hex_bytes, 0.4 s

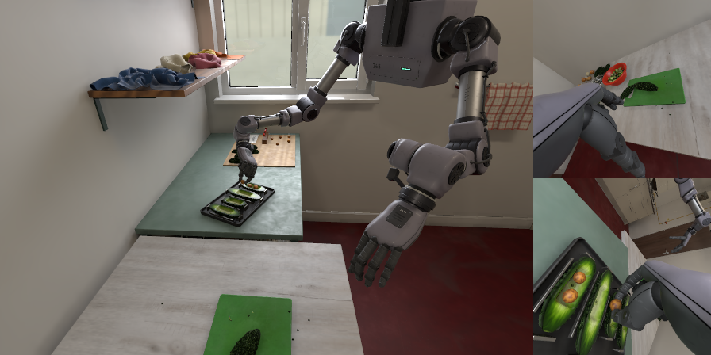R -117 587 1071, -39 84 -39, 70 -1 -72, 7, tips 16 31 124, 22 60 125, 5 45 62, -12 43 56, -28 40 51. L 220 434 432, 0 100 0, 86 0 51, 96, tips 15 12 123, 26 -105 124, 5 -106 125, -16 -106 122, -40 -102 103. Base. Camera 674, -1 47 88, 100 3 0

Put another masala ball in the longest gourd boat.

7FB7D38C77A079B75AFFF800800800800800800800800800800800800800800800800800800800800800000800800800800800800800800800800800800800800800800800800
